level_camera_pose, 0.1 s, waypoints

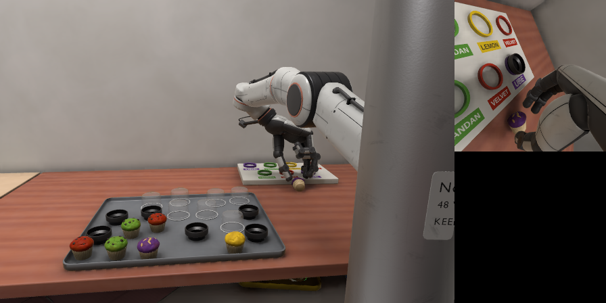R 228 290 954, 17 91 -38, 94 -3 35, 48, tips 21 32 177, 34 101 178, 9 101 178, -14 57 94, -30 55 85. Base. Camera 1143, 0 22 97, 100 0 0
R557572489517591462594497535048t500500500i500500500m500500500r500500500l500500500 B500500500

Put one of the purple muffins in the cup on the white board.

R557576489517591462594497535047l500501500
